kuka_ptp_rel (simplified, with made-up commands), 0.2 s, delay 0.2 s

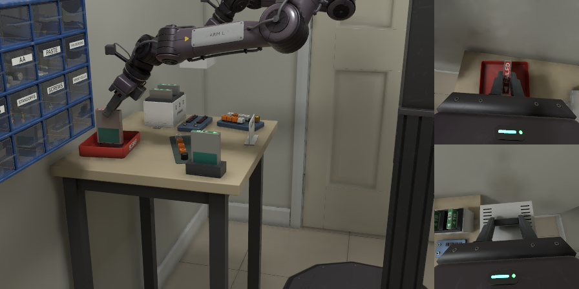R joints 21 27 -23 90 -36 -55 -123, 631 -187 200, 61 8 -79, 12 -99 0, 49. L joints 19 24 -14 68 -17 -44 -139, 658 337 107, 60 10 -80, 17 -99 0, 14. Torso joints 899. Base. Camera -143 1513 484, 36 -87 -32, -92 -38 -1

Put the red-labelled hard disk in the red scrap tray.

R: PTP_REL {A1 0.03, A2 -0.02, A3 -0.02, A4 -0.05, A5 0.01, A6 0.00, A7 -0.01}
R: GRIP(39.0)
L: PTP_REL {A1 0.10, A2 -0.03, A3 -0.05, A4 -0.19, A5 0.03, A6 0.08, A7 -0.04}
L: GRIP(34.3)
